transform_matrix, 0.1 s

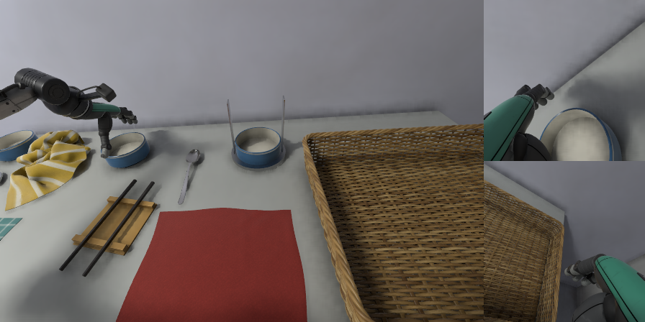R 391 -378 242, 0 0 -100, 100 1 0, 96, tips 15 -12 123, 21 106 124, 4 106 125, -13 107 122, -28 104 102. L 549 539 58, 0 1 -100, -95 -30 0, 96, tips 15 36 106, 21 -130 107, 4 -130 108, -13 -131 105, -31 -125 83. Base. Head 20 26. Camera 201 31 369, 70 31 -64, 33 -94 -9
right matrix: -0.010 1.000 -0.001 0.391 1.000 0.010 0.001 -0.378 0.001 -0.001 -1.000 0.242; gripper: 0.096; thumb: 0.015 -0.012 0.123; index: 0.021 0.106 0.124; middle: 0.004 0.106 0.125; ring: -0.013 0.107 0.122; little: -0.028 0.104 0.102
left matrix: 0.298 -0.955 -0.003 0.549 -0.955 -0.298 0.007 0.539 -0.008 0.000 -1.000 0.058; gripper: 0.096; thumb: 0.015 0.036 0.106; index: 0.021 -0.130 0.107; middle: 0.004 -0.130 0.108; ring: -0.013 -0.131 0.105; little: -0.031 -0.125 0.083
base: 0.000 0.000 0.000
head: 0.349 0.452

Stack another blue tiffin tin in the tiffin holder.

right matrix: -0.009 1.000 -0.001 0.391 1.000 0.009 0.001 -0.378 0.001 -0.001 -1.000 0.242
left matrix: 0.299 -0.954 -0.001 0.550 -0.954 -0.299 0.007 0.539 -0.007 -0.001 -1.000 0.040; ring: -0.013 -0.130 0.104; little: -0.030 -0.125 0.083
head: 0.349 0.454
